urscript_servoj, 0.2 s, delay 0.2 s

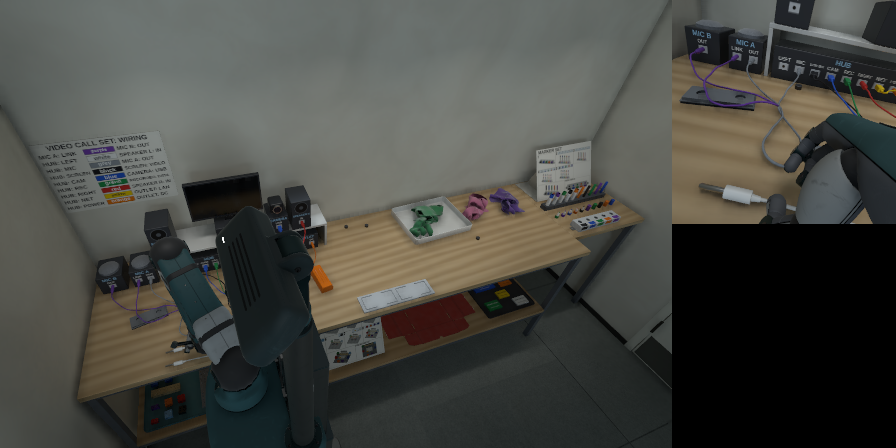R joints 69 60 136 -62 44, 241 -369 41, 49 -11 -87, -21 -98 0, 16, tips 17 25 106, 17 69 108, 6 44 74. Torso joints 744. Base. Camera 6 494 1282, -27 -70 -66, -94 34 3
servoj([1.1981, 1.0469, 2.3741, -1.0891, 0.7619])
rq_move(212)
set_thumb([0.017, 0.025, 0.106])
set_index([0.017, 0.069, 0.108])
set_middle([0.006, 0.044, 0.074])
set_torso([0.744])
set_base([0.000, 0.000, 0.0000])

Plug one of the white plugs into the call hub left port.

servoj([1.1389, 1.0998, 2.2845, -1.0446, 0.7651])
rq_move(219)
set_thumb([0.017, 0.027, 0.106])
set_index([0.017, 0.067, 0.107])
set_middle([0.006, 0.044, 0.075])
set_base([0.000, 0.000, -0.0006])
